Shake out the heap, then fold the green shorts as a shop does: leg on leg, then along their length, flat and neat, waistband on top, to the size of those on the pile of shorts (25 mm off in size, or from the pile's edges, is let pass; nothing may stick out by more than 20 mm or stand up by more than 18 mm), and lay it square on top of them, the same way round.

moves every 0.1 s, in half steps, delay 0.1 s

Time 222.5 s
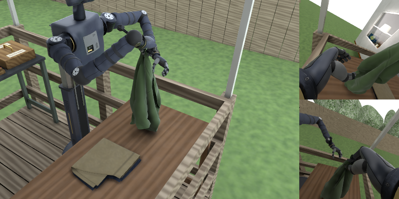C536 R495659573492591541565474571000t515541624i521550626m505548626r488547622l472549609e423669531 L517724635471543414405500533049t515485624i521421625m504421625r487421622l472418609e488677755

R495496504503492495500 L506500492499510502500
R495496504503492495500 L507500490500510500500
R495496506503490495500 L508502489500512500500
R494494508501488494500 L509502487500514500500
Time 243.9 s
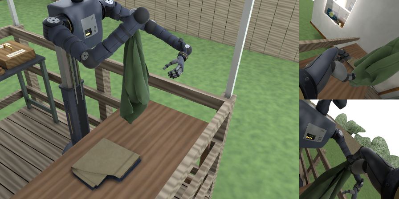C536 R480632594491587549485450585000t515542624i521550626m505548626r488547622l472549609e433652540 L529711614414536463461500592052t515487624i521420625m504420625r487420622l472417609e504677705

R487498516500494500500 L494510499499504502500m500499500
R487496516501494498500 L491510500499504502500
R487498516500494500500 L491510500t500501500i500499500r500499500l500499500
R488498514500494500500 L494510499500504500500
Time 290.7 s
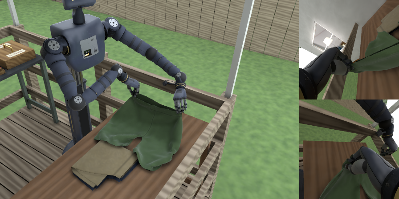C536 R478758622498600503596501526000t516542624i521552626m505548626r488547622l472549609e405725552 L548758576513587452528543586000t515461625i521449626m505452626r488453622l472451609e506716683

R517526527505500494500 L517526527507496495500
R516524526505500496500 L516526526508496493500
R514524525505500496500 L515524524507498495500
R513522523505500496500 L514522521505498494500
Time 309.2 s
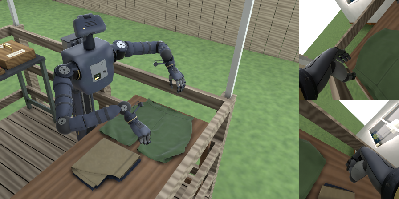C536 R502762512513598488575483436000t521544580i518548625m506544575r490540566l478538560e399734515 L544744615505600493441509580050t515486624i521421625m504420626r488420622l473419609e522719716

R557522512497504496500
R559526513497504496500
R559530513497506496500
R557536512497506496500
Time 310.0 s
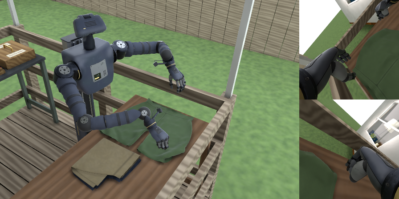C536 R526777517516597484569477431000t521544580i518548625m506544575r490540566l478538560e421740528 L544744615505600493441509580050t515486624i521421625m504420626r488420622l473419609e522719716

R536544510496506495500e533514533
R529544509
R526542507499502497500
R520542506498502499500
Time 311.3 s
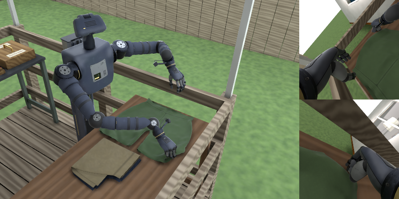C536 R536797519517597481566474430000t521544580i518548625m506544575r490540566l478538560e431746540 L544744615505600493441509580050t515486624i521421625m504420626r488420622l473419609e522719716

R500504500
R500504500501500498500
R500504500
R500504500
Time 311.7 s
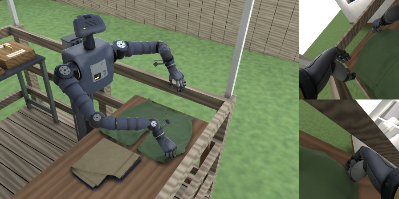C536 R537798519518597481566474430000t521544580i518548625m506544575r490540566l478538560e431747541 L544744615505600493441509580050t515486624i521421625m504420626r488420622l473419609e522719716

R500506500
R500506500
R497502501
R496500503
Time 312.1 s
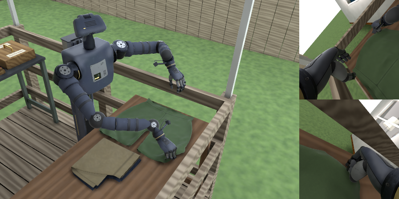C536 R537799520518597481566474429000t521544580i518548625m506544575r490540566l478538560e431747541 L544744615505600493441509580050t515486624i521421625m504420626r488420622l473419609e522719716

R495498504
R495498509
R494498511
R494498511
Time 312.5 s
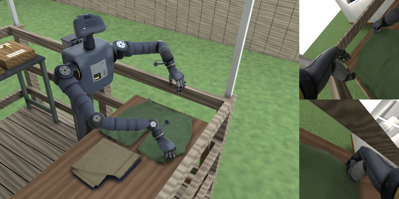C536 R536799521518597481566474429000t521544580i518548625m506544575r490540566l478538560e430748541 L544744615505600493441509580050t515486624i521421625m504420626r488420622l473419609e522719716

R495500506
hold
R499502502
R499502502
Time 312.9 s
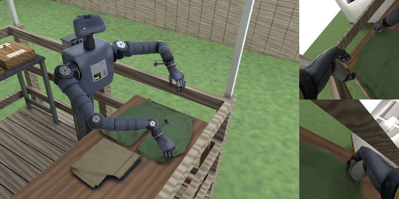C536 R535800522518597481566474429000t521544580i518548625m506544575r490540566l478538560e429749541 L544744615505600493441509580050t515486624i521421625m504420626r488420622l473419609e522719716

R499504502
R500504500
R500504500
R500502500
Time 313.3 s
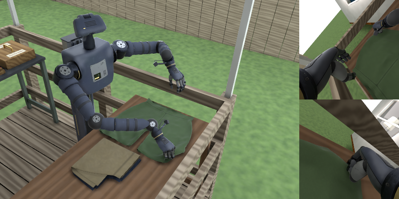C536 R535801522518597481566474429000t521544580i518548625m506544575r490540566l478538560e430749541 L544744615505600493441509580050t515486624i521421625m504420626r488420622l473419609e522719716

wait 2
R501500498
R503500495i499499500
R506500492
R507500490
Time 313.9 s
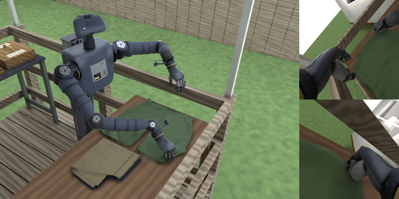C536 R535802521518597481566474429000t521544580i517548625m506544575r490540566l478538560e430749542 L544744615505600493441509580050t515486624i521421625m504420626r488420622l473419609e522719716

R506498488
R506498485
R506496485
R505496487
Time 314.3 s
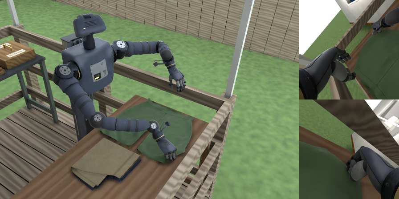C536 R537802519518597481566474429000t521544580i517546624m506544575r490540566l478538560e432748542 L544744615505600493441509580050t515486624i521421625m504420626r488420622l473419609e522719716

R505496487i500502501
R502498488
R501498489
R502498492
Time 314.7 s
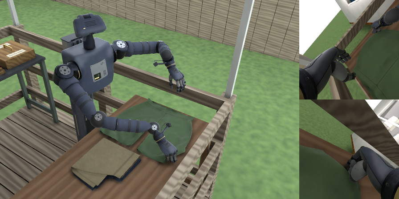C536 R538802516518597481566474429000t521544580i517548625m506544575r490540566l478538560e433747543 L544744615505600493441509580050t515486624i521421625m504420626r488420622l473419609e522719716

hold
hold
hold
R497484496500496500500e492492485
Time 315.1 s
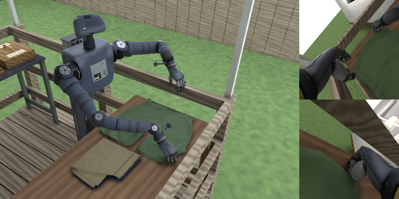C536 R538802515518597481566474430000t521544580i517548625m506544575r490540566l478538560e433747543 L544744615505600493441509580050t515486624i521421625m504420626r488420622l473419609e522719716

R495468493500490500500e485486472
R493458492500486500500
R495458493500486500500
R494466490497484501500
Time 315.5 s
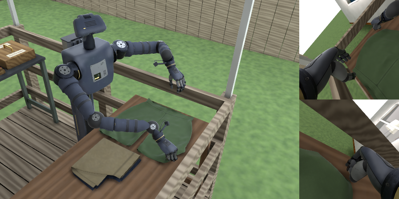C536 R537794514520597483572474436000t521544580i517548625m506544575r490540566l478538560e429744537 L544744615505600493441509580050t515486624i521421625m504420626r488420622l473419609e522719716

R494476490497482501500
R492486489496480498500
R491492486496478495500
R487494486493476496500
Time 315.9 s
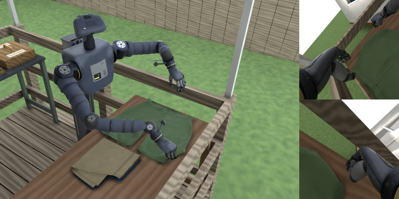C536 R536791511523596483581471448000t521544580i517548625m506544575r490540566l478538560e424742532 L544744615505600493441509580050t515486624i521421625m504420626r488420622l473419609e522719716

R487492486493476496500
R485492485491474495500
R485492485491472495500
R483494485493472496500
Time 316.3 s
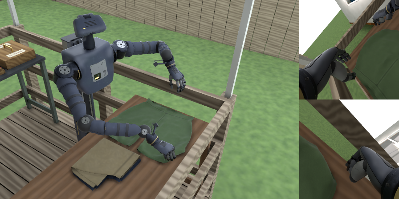C536 R533790508529594482588466467000t521544580i517548625m506544575r490540566l478538560e417741526 L544744615505600493441509580050t515486624i521421625m504420626r488420622l473419609e522719716

R481494485493472496500e472476472
R480494487491470495500e475470471
R480494487491470495500e478464473
R477496488491470495500e483452473
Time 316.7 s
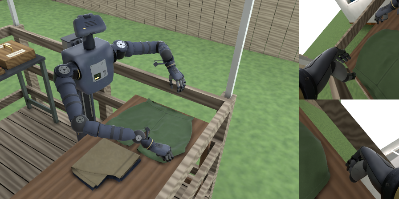C536 R529789505536592483592462490000t521544580i517548625m506544575r490540566l478538560e412735520 L544744615505600493441509580050t515486624i521421625m504420626r488420622l473419609e522719716

R478496491493470496500
R487500500496476495500
R488496494497486496500
R484496487496490498500
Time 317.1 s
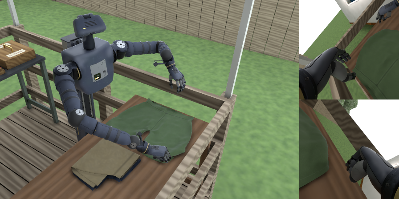C536 R526789504542589485591458508000t521544580i517548625m506544575r490540566l478538560e414719517 L544744615505600493441509580050t515486624i521421625m504420626r488420622l473419609e522719716

R484492483496490500500e530436507
R482498491496486500500e528452510
R480496490495480497500e514470507
R476498490492476498500e504488502
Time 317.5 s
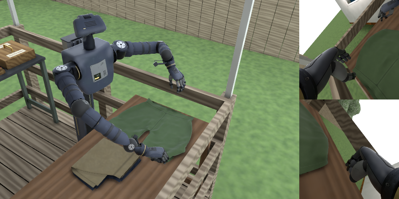C536 R522788501546588486588457519000t521544580i517548625m506544575r490540566l478538560e418708518 L544744615505600493441509580050t515486624i521421625m504420626r488420622l473419609e522719716

R472500490492474498500e495500497 Le499498502
R472500488493474496500e493508496
R473502491493476496500e491512495
R477498492492478498500e488512494
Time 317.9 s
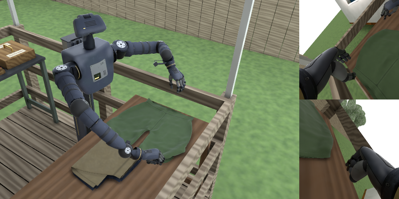C536 R517788499550586490582457538000t521544580i517548625m506544575r490540566l478538560e416708517 L544744615505600493441509580050t515486624i521421625m504420626r488420622l473419609e522719716

R480498492494480499500e487514495
R480498492495482497500e487516495
R481498493495484497500e493514496
R483498493496486498500e492512498
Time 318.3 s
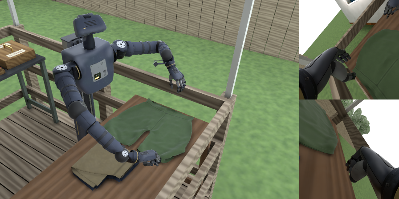C536 R512788497553585493575458551000t521544580i517548625m506544575r490540566l478538560e414711516 L544744615505600493441509580050t515486624i521421625m504420626r488420622l473419609e522719716

R485498494496488498500
R487498495498490499500
hold
R500498500500498500500
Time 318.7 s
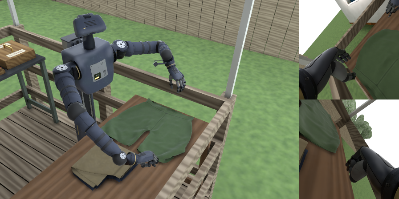C536 R510788496554584496571458557000t521544580i517548625m506544575r490540566l478538560e413712515 L544744615505600493441509580050t515486624i521421625m504420626r488420622l473419609e522719716

hold
hold
hold
R504496502502506501500
R510496503504512502500e493500496
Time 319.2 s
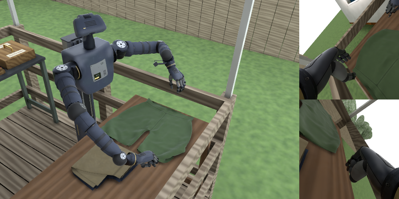C536 R510788496554584496571458557000t521544580i517548625m506544575r490540566l478538560e413712516 L544744615505600493441509580050t515486624i521421625m504420626r488420622l473419609e522719716

R513496505504516502500e485504494
R514498507505518503500e485506494
R516496508505520503500e485508494
R518498509505524503500e491506495
